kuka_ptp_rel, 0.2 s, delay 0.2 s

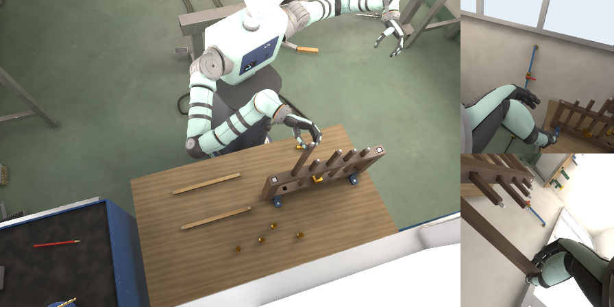R joints 62 55 -24 129 41 -85 -7, 556 -183 450, 91 -42 0, 42 91 4, 11, tips 10 26 105, 18 49 103, 3 51 103. L joints -3 71 46 114 129 -78 74, 408 387 384, 22 -84 -50, -97 -26 0, 56, tips 13 -5 104, 18 -74 106, 4 -74 105. Torso joints 248. Base. Camera 710 -614 1224, -33 26 -91, 60 80 1

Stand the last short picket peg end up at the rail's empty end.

R: PTP_REL {A1 -4.53, A2 -0.41, A3 -1.12, A4 0.90, A5 -5.59, A6 3.12, A7 0.15}
R: GRIP(0.0)
L: GRIP(56.1)
